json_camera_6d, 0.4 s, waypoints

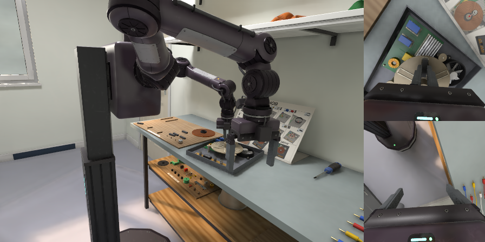R 181 111 554, -2 96 27, 96 -5 26, 110. L 245 104 1132, 6 95 31, 97 2 -26, 12. Base. Camera 466, 2 -96 -27
{"right": {"position": [0.181, 0.111, 0.554], "rotation": [-0.262, -0.263, 0.928, 0.965, -0.051, 0.258], "gripper": 0.110}, "left": {"position": [0.245, 0.104, 1.132], "rotation": [0.252, -0.318, 0.914, 0.966, 0.024, -0.259], "gripper": 0.012}, "base": [0.000, 0.000, 0.000]}

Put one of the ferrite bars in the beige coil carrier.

{"right": {"position": [0.181, 0.112, 0.553], "rotation": [-0.265, -0.274, 0.924, 0.964, -0.057, 0.260], "gripper": 0.110}, "left": {"position": [0.247, 0.107, 1.132], "rotation": [0.255, -0.258, 0.932, 0.966, 0.096, -0.238], "gripper": 0.009}, "base": [0.000, 0.000, 0.000]}
